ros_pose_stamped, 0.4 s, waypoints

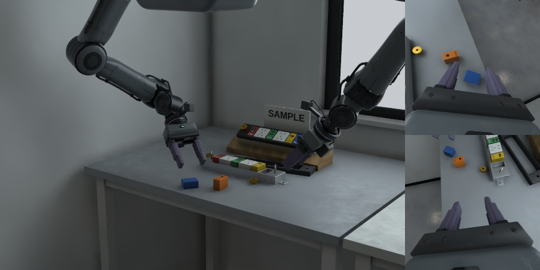R 206 -158 116, -8 66 -74, 99 12 0, 55. L 96 132 79, -24 -72 -66, -95 31 0, 61. Base. Camera -1069 -1120 611, 67 69 -26, 72 -70 -1
right_pose: {position: {x: 0.2061, y: -0.1582, z: 0.1163}, orientation: {x: -0.621, y: -0.698, z: -0.236, w: 0.268}}
right_gripper: {position: 0.0547}
left_pose: {position: {x: 0.0956, y: 0.1318, z: 0.0787}, orientation: {x: 0.532, y: -0.738, z: 0.243, w: 0.335}}
left_gripper: {position: 0.0606}
base: {forward: 0.0000, left: 0.0000, turn_left: 0.000}

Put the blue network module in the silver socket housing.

right_pose: {position: {x: 0.2068, y: -0.1581, z: 0.1162}, orientation: {x: -0.620, y: -0.698, z: -0.236, w: 0.268}}
left_pose: {position: {x: 0.0965, y: 0.1519, z: 0.0607}, orientation: {x: 0.437, y: -0.737, z: 0.263, w: 0.443}}
base: {forward: -0.0001, left: 0.0001, turn_left: 0.000}
